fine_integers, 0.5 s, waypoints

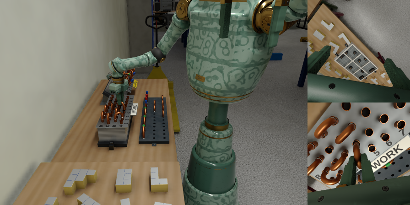R 382 -370 165, -1 0 -100, -89 -46 1, 12. L 414 414 636, 0 0 -100, -1 100 0, 110. Base. Camera 848 739 727, -47 -77 -43, -85 53 -2
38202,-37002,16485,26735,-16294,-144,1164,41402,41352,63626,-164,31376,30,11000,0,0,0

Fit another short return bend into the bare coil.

38032,-36895,13885,26726,-16300,-146,0,41422,41355,63550,-19,31411,16,11000,-12,-76,-6
